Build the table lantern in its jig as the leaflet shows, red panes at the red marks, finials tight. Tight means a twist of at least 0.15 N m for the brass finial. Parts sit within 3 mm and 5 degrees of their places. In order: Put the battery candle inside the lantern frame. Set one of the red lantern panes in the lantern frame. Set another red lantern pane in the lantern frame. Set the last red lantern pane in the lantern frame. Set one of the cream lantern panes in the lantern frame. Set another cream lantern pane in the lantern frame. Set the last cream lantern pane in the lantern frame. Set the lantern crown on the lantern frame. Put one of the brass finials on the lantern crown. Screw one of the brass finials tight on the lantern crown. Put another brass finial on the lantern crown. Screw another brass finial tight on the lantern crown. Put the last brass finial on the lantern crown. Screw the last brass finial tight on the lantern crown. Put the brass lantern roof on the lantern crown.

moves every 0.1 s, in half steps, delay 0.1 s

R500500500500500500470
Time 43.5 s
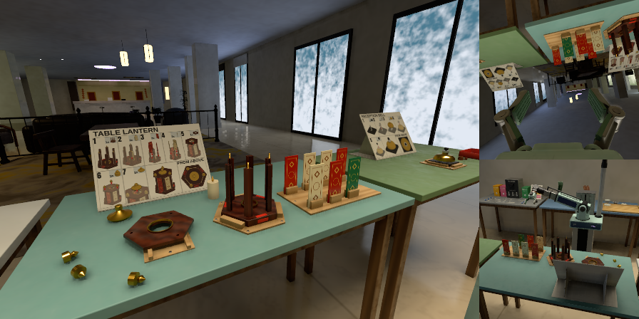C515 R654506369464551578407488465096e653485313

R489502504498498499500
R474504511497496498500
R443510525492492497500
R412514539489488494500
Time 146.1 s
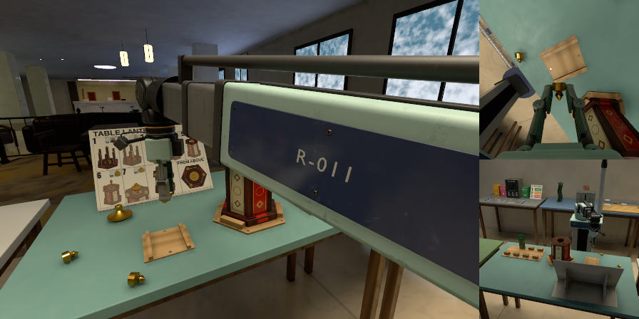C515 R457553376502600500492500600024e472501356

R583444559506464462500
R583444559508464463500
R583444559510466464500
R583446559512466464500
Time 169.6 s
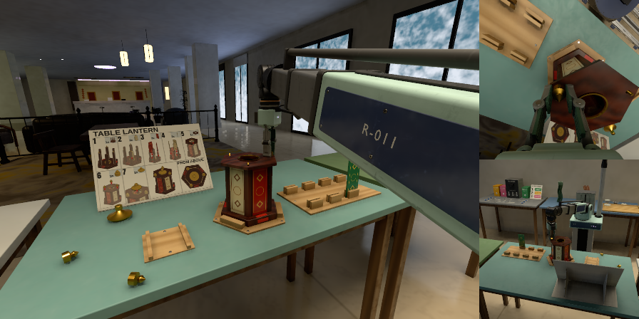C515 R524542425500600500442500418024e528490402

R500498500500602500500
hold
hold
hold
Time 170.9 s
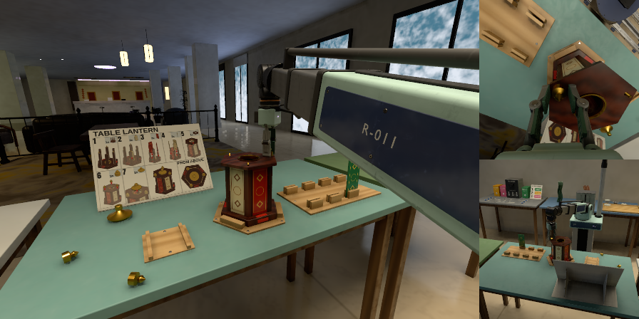C515 R524542425500600500464500407033e528490402

R500500500500352500500
R500500500500352500500
R500500500500354500500
R500500500500354500500
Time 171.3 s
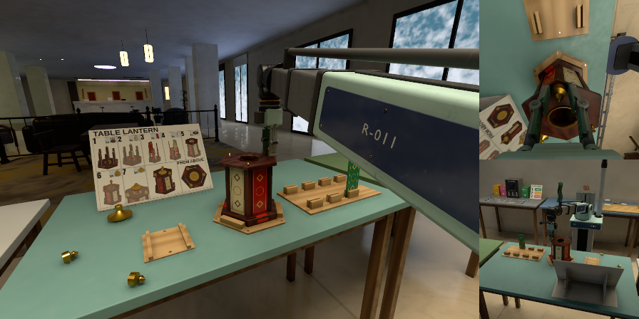C515 R524542425500600500546500411033e528490401

R500500500500354500500
R500500500500352500500
R500500500500352500500
R500500500500352500500
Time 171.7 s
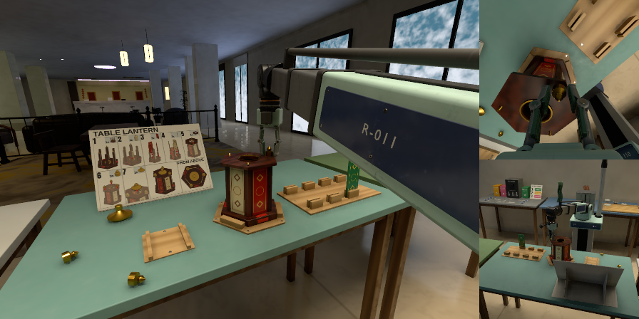C515 R524542425500600500597500474033e528490401

R500500500500352500500
R500500500500352500500
R500500500500352500500
R500500500500352500500
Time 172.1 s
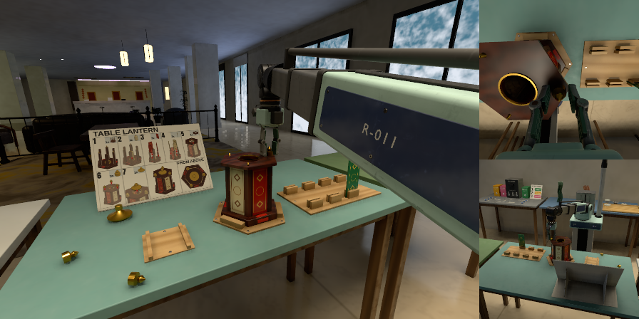C515 R524542425500600500589500545033e528490401

R500500500500354500500
R500500500500354500500
R500500500500352500500
R500500500500352500500
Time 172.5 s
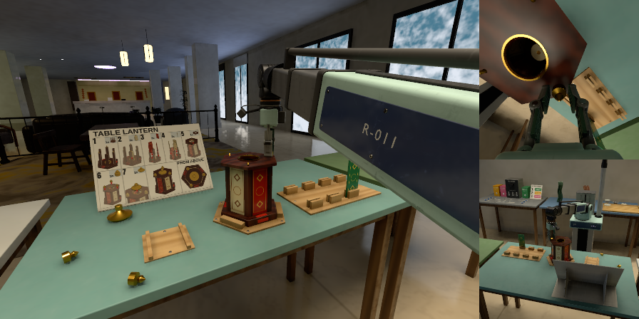C515 R524542425500600500516500599033e528490401

R500500500500352500500
R500500500500352500500
R500500500500352500500
R500500500502354501500
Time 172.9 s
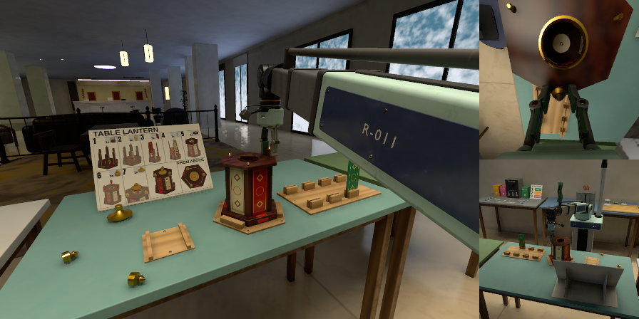C515 R524542425500600500437500578033e528490402

R500500500502360501500
R500500500500400500500
R500500500500452500485
R500500500500524500500
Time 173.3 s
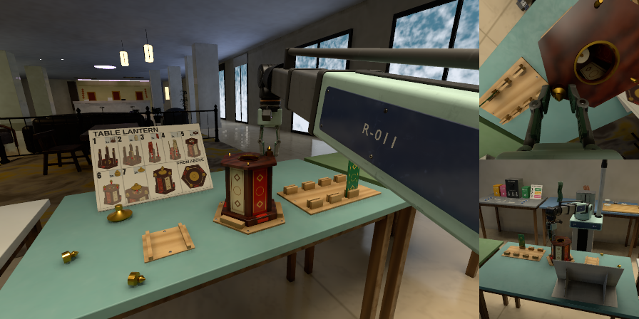C515 R524542425500600500401500512033e528490402

R500500500500584500500
R500500500500624500500
R500500500500640500500
R500500500500646500500
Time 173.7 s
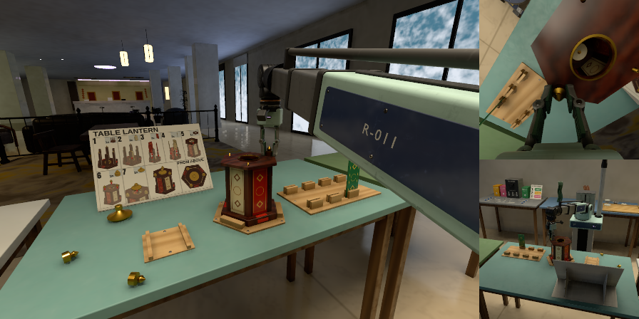C515 R524542425500600500409500541024e528490402

R500500500500648500492
R500500500500648500500
R500500500500648500500
R500500500500648500500
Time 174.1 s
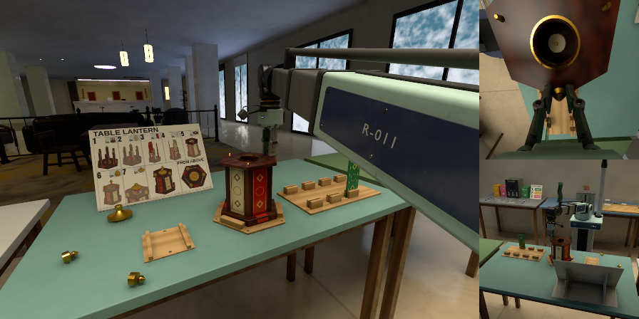C515 R524542425500600500469500595024e528490401

R500500500500648500500
R500500500500648500500
R500500500500646500500
R500500500500646500500
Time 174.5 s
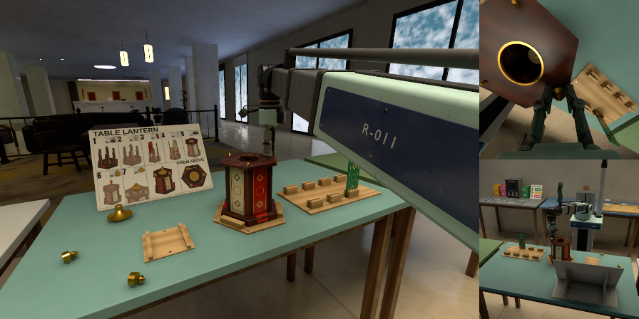C515 R524542425500600500550500587024e528490401

R500500500500648500500
R500500500500648500500
R500500500500648500500
R500500500500648500500
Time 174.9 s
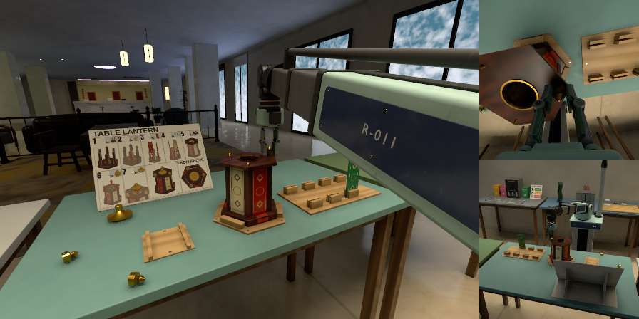C515 R524542425500600500598500521024e528490401

R500500500500648500500
R500498500500648500500
R500498500500648500500
R500498500500648500500
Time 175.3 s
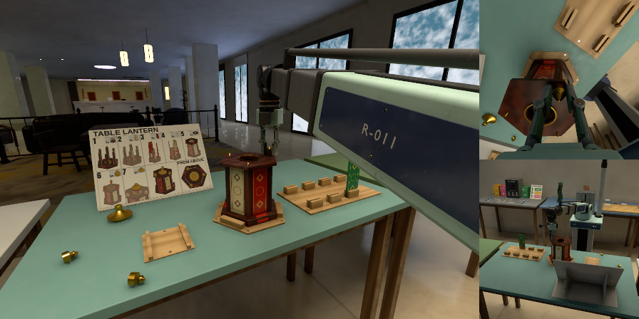C515 R524542425500600500581500442024e528490401

R500498500500648500500
R500498500500646500500
R500498500500646500500
R500498500500648500500
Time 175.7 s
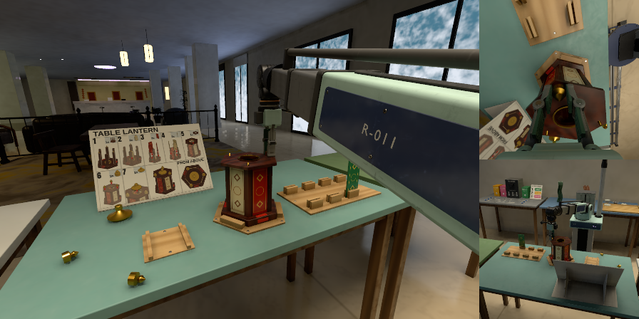C515 R524542425500600500511500401024e528490402

R500498500500648500500
R500498500500648500500
R500498500500640500500
R500498500500602500500
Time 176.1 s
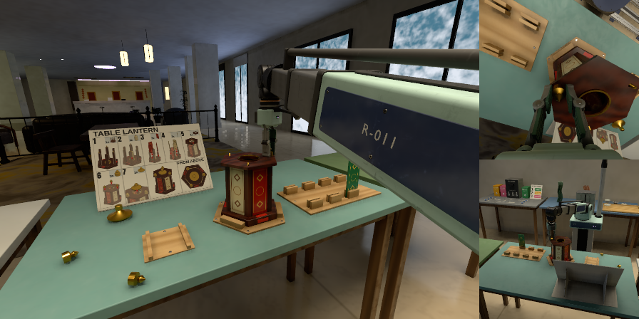C515 R524542426500600499434500425024e528490402

hold
hold
hold
hold
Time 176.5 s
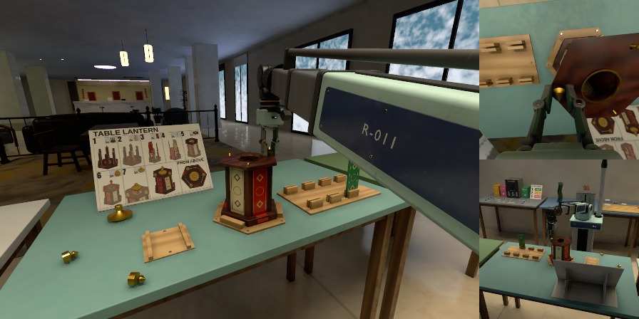C515 R524542425500600499408500460024e528490402

hold
R500498500500454500510
R500498500500408500509
R500498500500372500500
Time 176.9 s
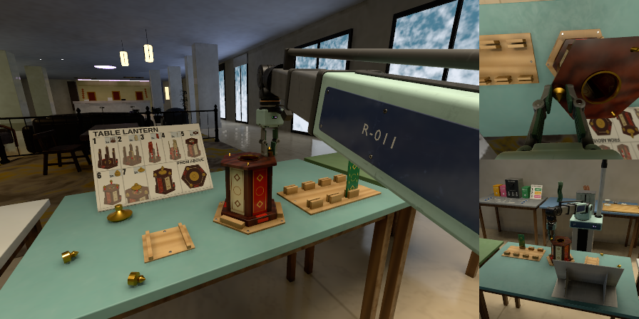C515 R524542426500600500413500450029e528490402

R498500499500358500500
R498500499500354500500
R500500500500352500500
R500500500500352500500
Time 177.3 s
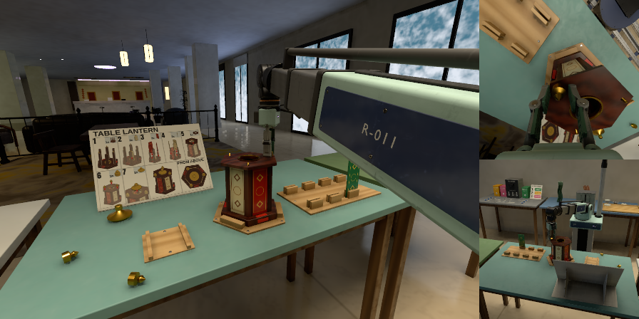C515 R524542425500600500474500403033e528490402

R500500500500352500500
R500500500500354500500
R500500500500354500500
R500500500500352500500
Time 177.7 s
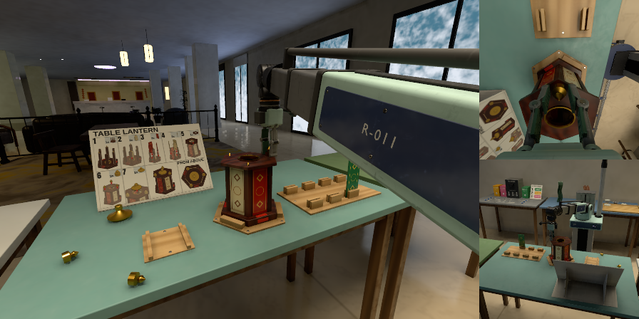C515 R524542425500600500555500416033e528490401

R500500500500352500500
R500500500500352500500
R500500500500352500500
R500500500500352500500
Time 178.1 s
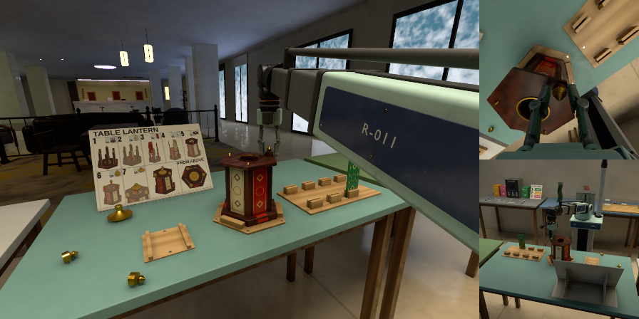C515 R524542425500600500599500485033e528490401

R500500500500352500500
R500500500500354500500
R500500500500354500500
R500500500500354500500
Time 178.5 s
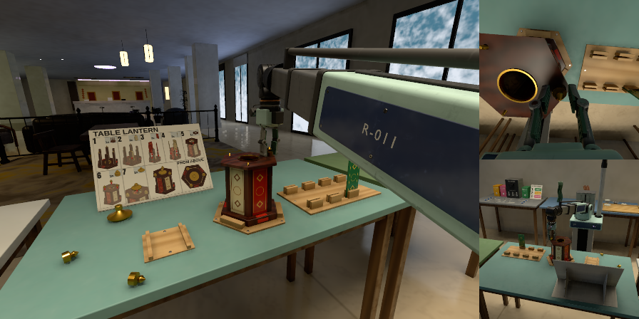C515 R524542425500600500584500555033e528490401

R500500500500352500500
R500500500500352500500
R500500500501352498500
R500500500501352498500
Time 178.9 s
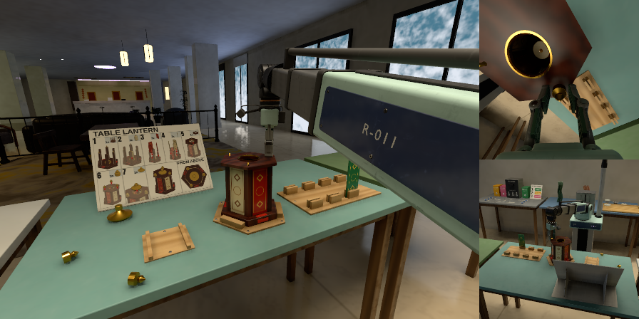C515 R524542425499600500505500600033e528490401

R500500500500352500500
R500500500500352500500
R500500500500354500500
R500500500500354500500
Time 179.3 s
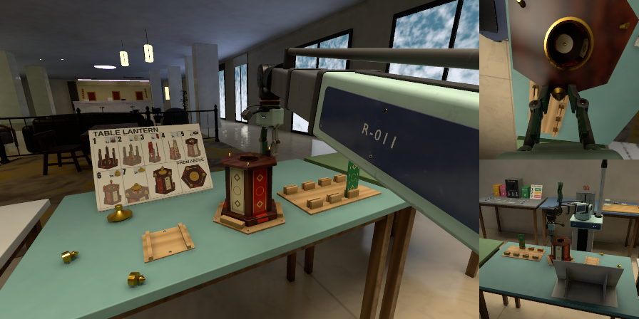C515 R524542425500600500429500571033e528490401

R500500500500360500500
R500500500500398500500
R500500500500450500480
R500500500500522500500
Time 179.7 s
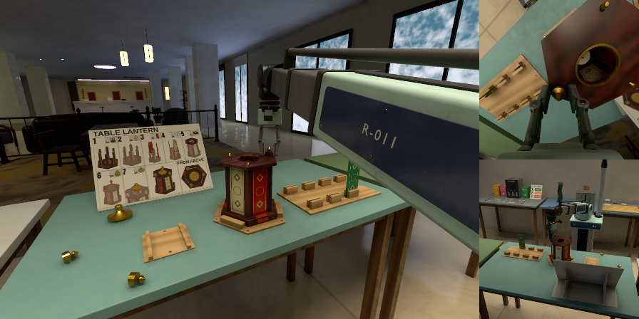C515 R524542425500600500400500508033e528490402

R500500500500580500500
R500500500500618500500
R500500500500634500500
R500500500500638500500
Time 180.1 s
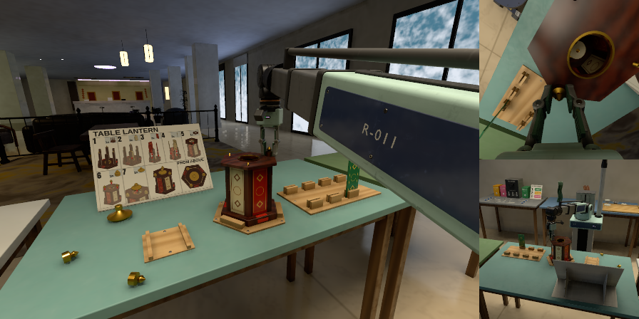C515 R524542425500600500412500548024e528490401

R500500500500640500500
R500500500500640500500
R500500500500640500500
R500500500500640500500
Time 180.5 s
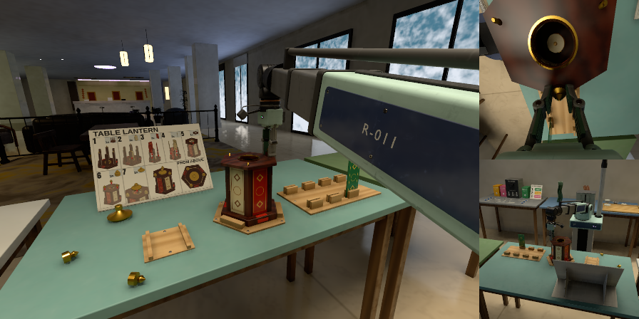C515 R524542425500600500472500596024e528490401

R500500500500640500500
R500500500500640500500
R500500500500640500500
R500500500500640500500
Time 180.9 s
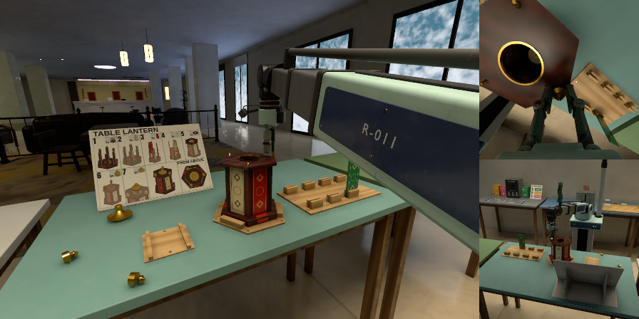C515 R524542426500600500549500587024e528490401

R500500500500640500500
R500500500500640500500
R500500500500640500500
R500500500500640500500
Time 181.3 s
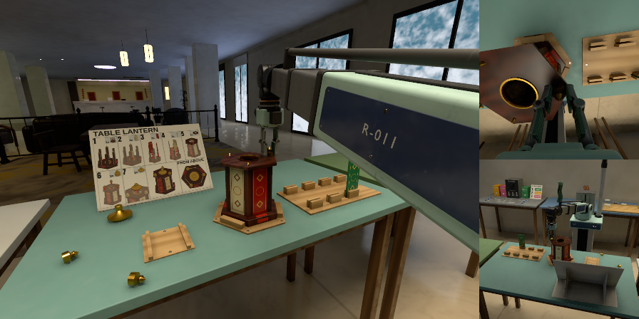C515 R524542426500600500596500526024e528490401

R500500500500640500500
R500500500500640500500
R498500499500632500500
R498500499500596500500
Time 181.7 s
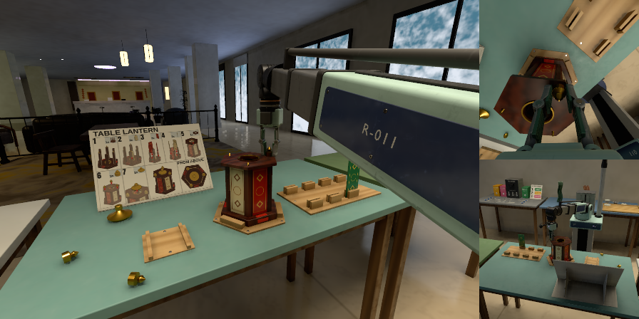C515 R524542426500600500587500450025e528490401

R500500500500554500500
hold
hold
hold
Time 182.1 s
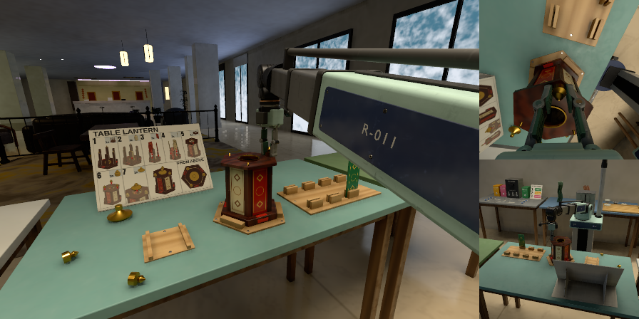C515 R524542425500600500567500426024e528490401

hold
R500500500500502500512
hold
hold
hold
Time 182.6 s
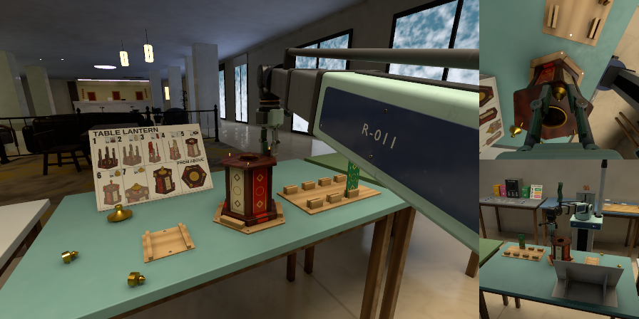C515 R524542425500600500566500425036e528490401

R500490500
R500472500
R488452486500504500510
R466438462499510502500
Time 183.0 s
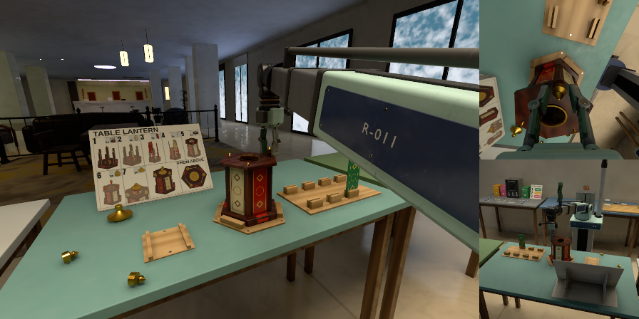C515 R524540425500600500566500425036e528489401

R443438433496518505500
R422448410495522506500
R412468398494526508500
R407488391494528508500
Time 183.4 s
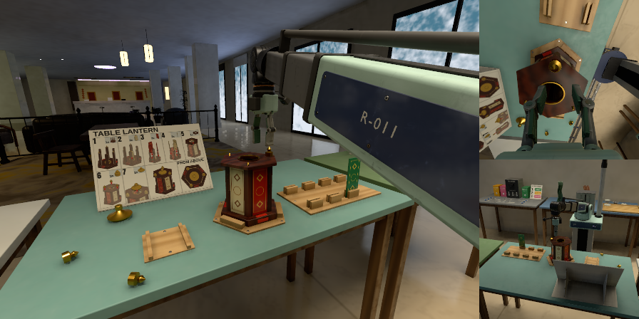C515 R516531417498600499560500420046e523481394

R405508390494530508500
R407524391494530508500
R407540394496530509500
R411554396496530509500
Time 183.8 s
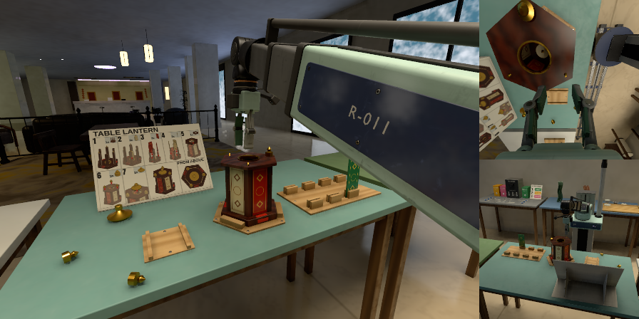C515 R501530399494600497546500411046e512481378

R414562399497528510500
R414570402497528510500
R416572403497528510500
R417574404497528510500
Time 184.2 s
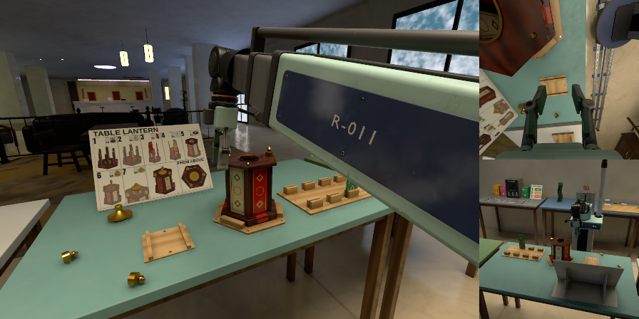C515 R486540382488599496530500405046e504490363

R417574404497528510500
R417574404497528510500
R417574404497528510500
R417574404499528512500
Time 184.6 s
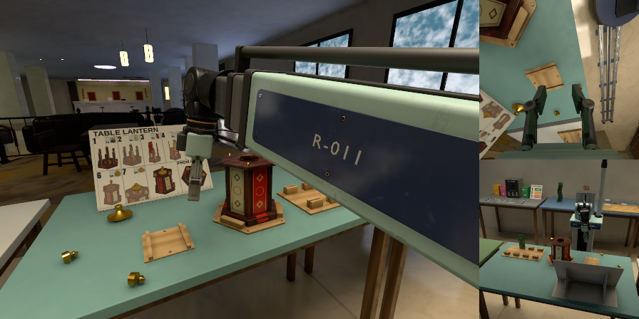C515 R472552366483598497515500401046e496501348

R419574408500526510500
R423574413500526510500
R433570426501522508500
R447562444500516507500
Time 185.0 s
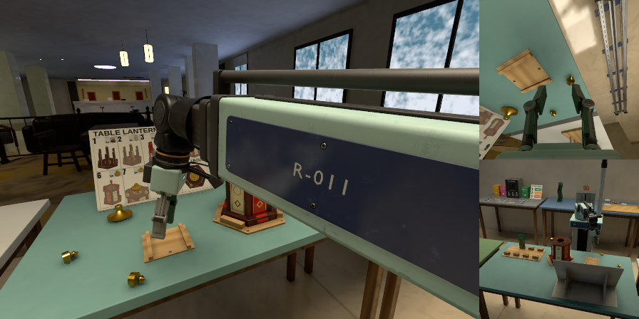C515 R459565351477597500499500400046e489511333

R462552464499510504500
R475540483
R486528495
R494516498
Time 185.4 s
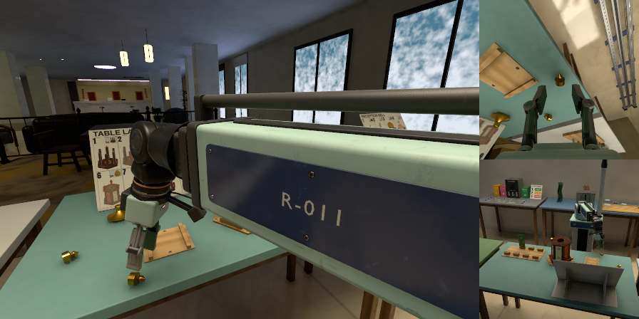C515 R451574344475597502491500400046e484519326

hold
hold
hold
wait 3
R496512502
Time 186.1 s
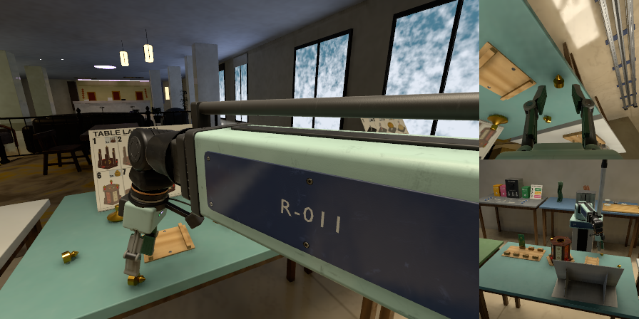C515 R451576343475597502491500400046e484521326

R493524502502500501500
R490540503
R489546501
R489544501
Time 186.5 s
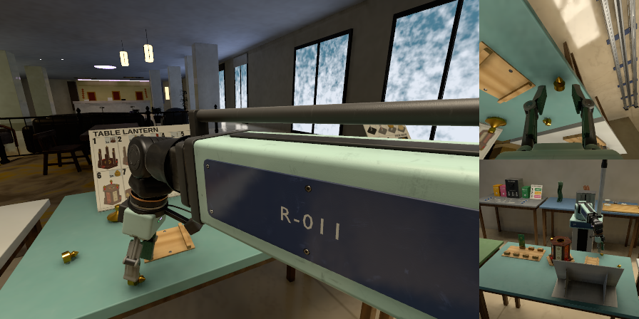C515 R449580344474597502491500400046e483523326

R489538501
R492528501
R494518501500500500469
R497510500
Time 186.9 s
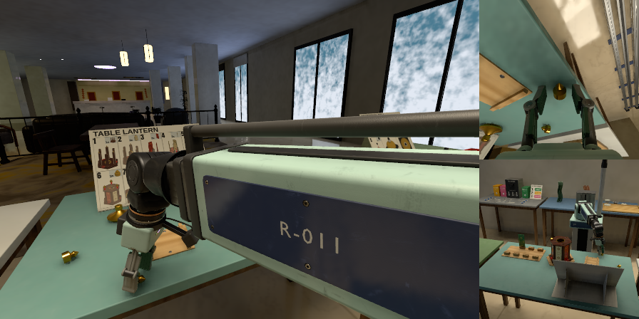C515 R448586344474597502491500400046e481529326

hold
hold
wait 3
R502486501500498500500
R505468504501498496500
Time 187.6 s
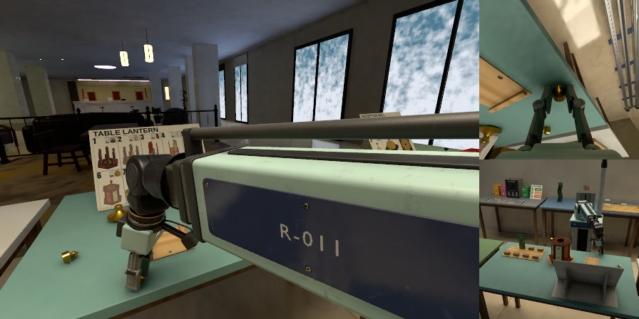C515 R448587344474597502491500400024e481530326

R519450517499492484500
R535442530499486472500
R546440542498480463500
R552444547499478459500
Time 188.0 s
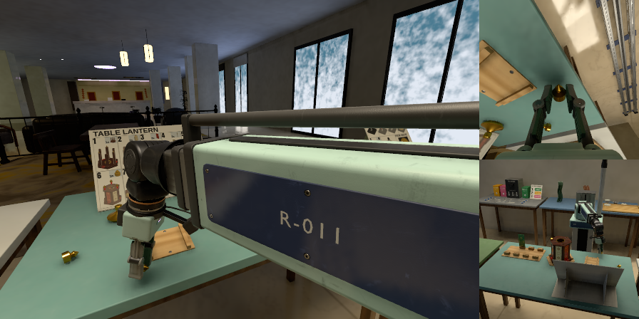C515 R450581346481598502495501400024e480524328

R554446549501478456500
R555448547502478454500
R554448549505478454500
R555450550505478454500
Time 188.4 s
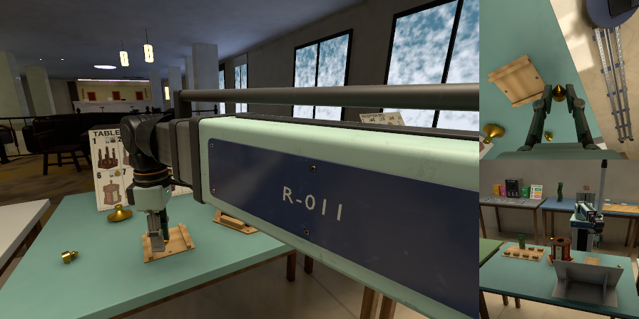C515 R459572354504600501508500400024e475516336

R555448550507478455500
R555448550507478455500
R555448550508478456500
R554448551511478456500
